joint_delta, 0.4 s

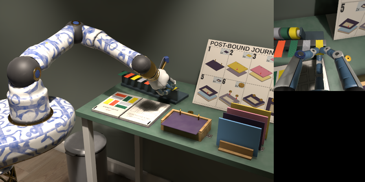R joints -42 80 -76 111 135 76 21, 664 -12 87, 70 24 -67, -4 -93 -38, 3, tips 0 -9 147, 8 5 147, -9 5 147. Torso joints 513. Base. Camera -172 -1185 762, 45 78 -43, 86 -50 -1

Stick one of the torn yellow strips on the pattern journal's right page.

R494480484511476505504497t500510494i487493491m514492490 B500500500
